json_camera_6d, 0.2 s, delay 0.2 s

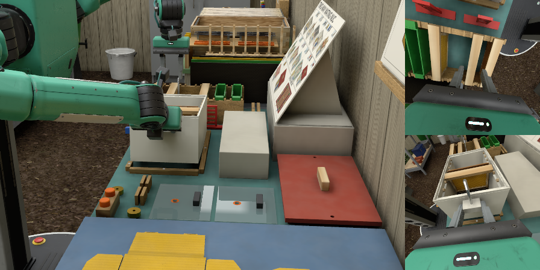R -96 -17 1257, 7 20 98, 100 3 -8, 40. L -97 -191 1675, 0 93 36, -100 -3 7, 42. Base. Camera 1344, 0 -93 -36
{"right": {"position": [-0.096, -0.017, 1.257], "rotation": [0.044, -0.979, 0.199, 0.996, 0.028, -0.081], "gripper": 0.040}, "left": {"position": [-0.097, -0.191, 1.675], "rotation": [-0.074, 0.358, -0.931, -0.997, -0.031, 0.068], "gripper": 0.042}, "base": [0.000, 0.000, 0.000]}

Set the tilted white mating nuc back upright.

{"right": {"position": [-0.096, -0.007, 1.257], "rotation": [0.042, -0.985, 0.168, 0.996, 0.029, -0.081], "gripper": 0.028}, "left": {"position": [-0.098, -0.191, 1.675], "rotation": [-0.074, 0.358, -0.931, -0.997, -0.031, 0.068], "gripper": 0.042}, "base": [0.000, 0.000, 0.000]}
